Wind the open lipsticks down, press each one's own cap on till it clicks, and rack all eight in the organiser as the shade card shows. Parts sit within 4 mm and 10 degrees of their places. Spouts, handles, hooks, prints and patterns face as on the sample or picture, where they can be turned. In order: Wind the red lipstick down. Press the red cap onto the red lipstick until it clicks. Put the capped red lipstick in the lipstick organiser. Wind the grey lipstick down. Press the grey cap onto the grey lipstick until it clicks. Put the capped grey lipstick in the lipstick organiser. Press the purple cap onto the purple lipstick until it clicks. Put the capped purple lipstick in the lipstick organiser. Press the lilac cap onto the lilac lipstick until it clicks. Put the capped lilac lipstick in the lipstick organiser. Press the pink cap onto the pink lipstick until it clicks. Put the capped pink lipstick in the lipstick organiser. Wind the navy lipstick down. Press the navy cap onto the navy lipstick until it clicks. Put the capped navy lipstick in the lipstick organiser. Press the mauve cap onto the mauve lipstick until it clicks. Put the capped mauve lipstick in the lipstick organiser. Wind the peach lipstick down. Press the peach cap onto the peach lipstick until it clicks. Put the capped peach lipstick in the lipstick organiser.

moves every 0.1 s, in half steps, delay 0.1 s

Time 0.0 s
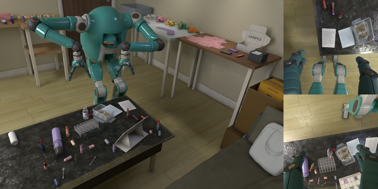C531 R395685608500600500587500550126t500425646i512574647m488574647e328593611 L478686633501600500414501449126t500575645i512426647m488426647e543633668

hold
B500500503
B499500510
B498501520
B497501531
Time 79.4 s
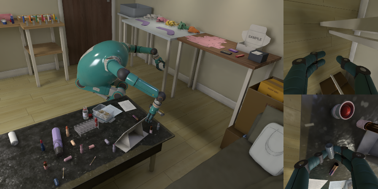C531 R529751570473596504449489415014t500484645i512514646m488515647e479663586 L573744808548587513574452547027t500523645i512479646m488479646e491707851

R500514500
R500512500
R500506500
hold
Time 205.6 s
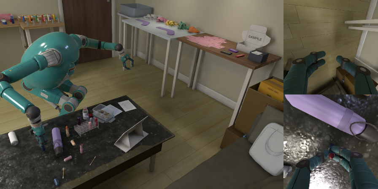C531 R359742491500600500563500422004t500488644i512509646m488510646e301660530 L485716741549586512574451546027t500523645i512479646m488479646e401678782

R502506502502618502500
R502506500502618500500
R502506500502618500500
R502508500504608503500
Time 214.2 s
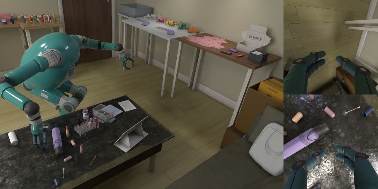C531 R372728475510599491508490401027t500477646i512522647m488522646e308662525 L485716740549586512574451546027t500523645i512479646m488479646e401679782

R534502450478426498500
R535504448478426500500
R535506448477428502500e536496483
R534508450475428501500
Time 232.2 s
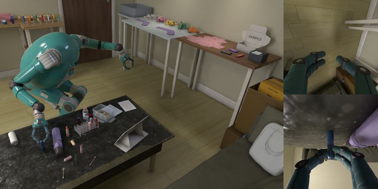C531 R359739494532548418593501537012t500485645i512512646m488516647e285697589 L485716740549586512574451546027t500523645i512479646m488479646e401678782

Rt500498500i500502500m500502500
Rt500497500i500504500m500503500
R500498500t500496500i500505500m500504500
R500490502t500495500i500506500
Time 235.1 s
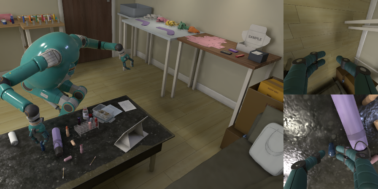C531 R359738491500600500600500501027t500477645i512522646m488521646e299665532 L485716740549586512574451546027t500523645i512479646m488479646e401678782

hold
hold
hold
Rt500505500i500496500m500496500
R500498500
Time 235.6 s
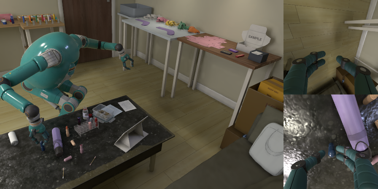C531 R359739491500600500600500501026t500478645i512521646m488521646e299666532 L485716740549586512574451546027t500523645i512479646m488479646e401678782

Rt500505500m500496500
R500500500t500505500i500496500m500496500
R500502500t500505500m500496500
Rt500505500i500496500m500496500
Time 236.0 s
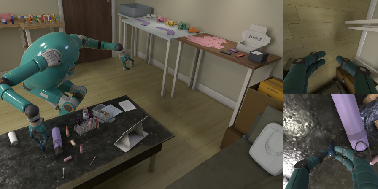C531 R359739491500600500600500501014t500485646i512516646m488516646e299666532 L485716740549586512574451546027t500523645i512479646m488479646e401678782

Rt500505500i500496500m500496500
Rt500505498i500498499m500497499
Rt500515493i500490496m500489496
Rt500524486i500482492m500482491
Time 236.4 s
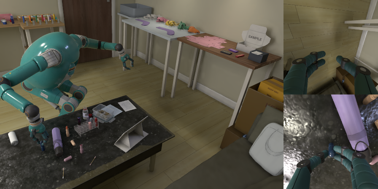C531 R359739491500600500600500501010t500488645i512515646m488514647e299666532 L485716740549586512574451546027t500523645i512479646m488479646e401678782

R500504500t500526485i500479491m500479490
R500508500i500479491m500478490
R500510500
R498514500500502500500
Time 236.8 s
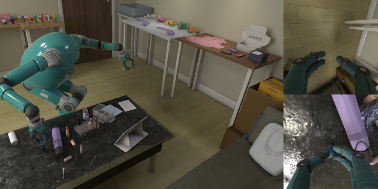C531 R359740491500600500600500501007t500489644i512514646m488514646e300666532 L485716741549586512574451546027t500523645i512479646m488479646e401678782

R498518500
R498522502
R498524502
R498526502
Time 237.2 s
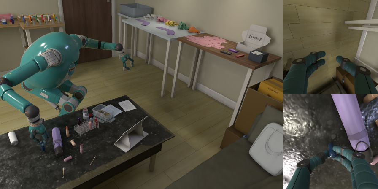C531 R359740491501600499600499501007t500490644i512513645m488514646e300667533 L485716741549586512574451546027t500523645i512479646m488479646e401678782

R498528502
R498526502
R498516502
R495506503502500502500
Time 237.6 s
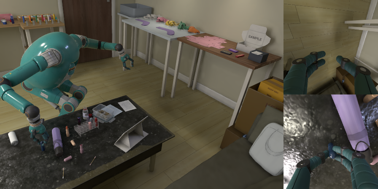C531 R359740491501600499600499501007t500490644i512513645m488514646e300667533 L485716741549586512574452546027t500523645i512479646m488479646e401678782

R498496502
R498488500
R500480500
R500478500
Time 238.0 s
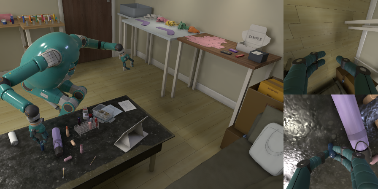C531 R359738491500600500600500501007t500490644i512513645m488514646e299665533 L485716740549586512574451546027t500523645i512479646m488479646e401678782

R500484500
R500492500
R500496500
hold
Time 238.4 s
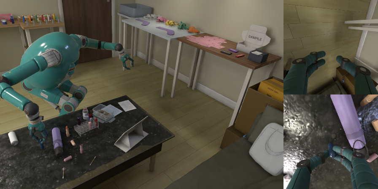C531 R359735491500600500600500501007t500490644i512513645m488514646e299664532 L485716740549586512574451546027t500523645i512479646m488479646e401678782

hold
hold
R500492500t500520489i500484493m500483492
R502478502500502500500t500517492i500487495m500485494
R510448510500508500500t500515493i500489496m500487495
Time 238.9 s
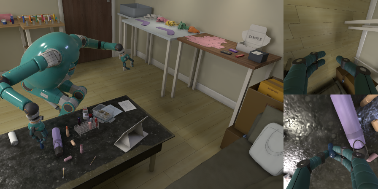C531 R359734491500600500600500500007t500489644i512513646m488514646e298663532 L485716740549586512574451546027t500523645i512479646m488479646e401678782

R521424518500518502500t500513494i500490496m500488496
R538424536500536502500t500512494i500491496m500490496
R553434551500550502500t500512495
R560448556500556502500t500511496i500491497m500491497
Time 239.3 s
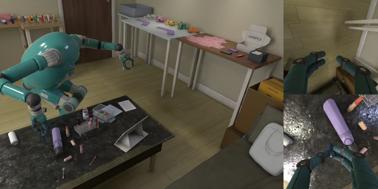C531 R366719497500600499598500480008t500489644i512514646m488514646e300657530 L485716740549586512574451546027t500523645i512479646m488479646e401678782

R562460557500558502500t500510496i500492497
R560472556498558502500
R562478557498558502500m500492497
R560484556498558502500
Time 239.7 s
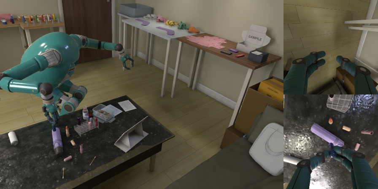C531 R380711510499600497581499441009t500488645i512514646m488514646e309656524 L485716740549586512574451546027t500523645i512479646m488479646e401678782

R562486557498560502500
R560492556498558502500
R562496557498558500500
R562500557498560500500i500493498
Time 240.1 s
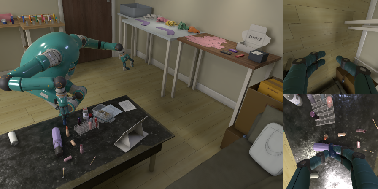C531 R394709522497600496548498412009t500488645i512514646m488514646e323653517 L485716740549586512574451546027t500523645i512479646m488479646e401678782

R560506556496560499500t500510496
R564516559496560497500
R562524559496560497500
R559540554496556497500
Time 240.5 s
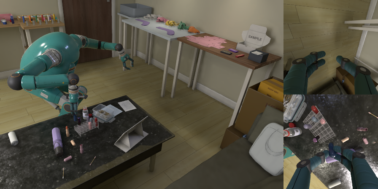C531 R408711535496600494505495400009t500488645i512514646m488514646e342645513 L485716740549586512574451546027t500523645i512479646m488479646e401678782

R550554546496548497500
R529552528498532498500
R512540511500516498500
R504522503
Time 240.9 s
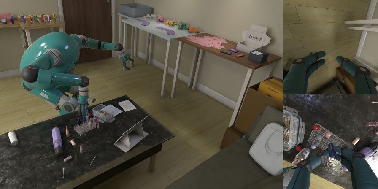C531 R416722544496600493475492403009t500488645i512514646m488514646e359633515 L485716740549586512574451546027t500523645i512479646m488479646e401678782

hold
R500502500
hold
R500500500
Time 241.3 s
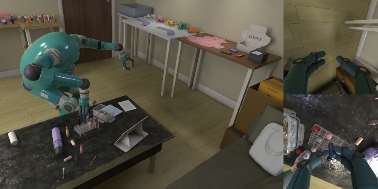C531 R416724544496600494475493404009t500488645i512514646m488514646e360633515 L485716740549586512574451546027t500523645i512479646m488479646e401678782

hold
hold
R500502500499500496500
R498506502497500493500
R498510502
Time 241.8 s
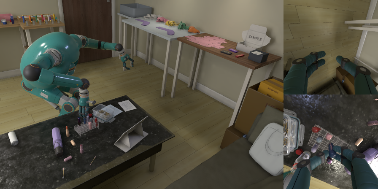C531 R416724544499600493474493404009t500488645i512514646m488514646e358634515 L485716740549586512574451546027t500523645i512479646m488479646e401678782

R498514500
R500518498
R500520500
R500524500
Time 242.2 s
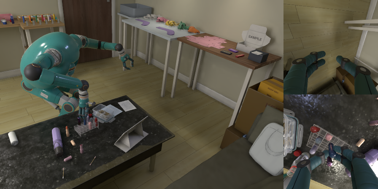C531 R416728544499600493475493404009t500488645i512514646m488514646e361632516 L485716740549586512574451546027t500523645i512479646m488479646e401678782

R500528500
R500528500
R500526500e527488509
R500522500
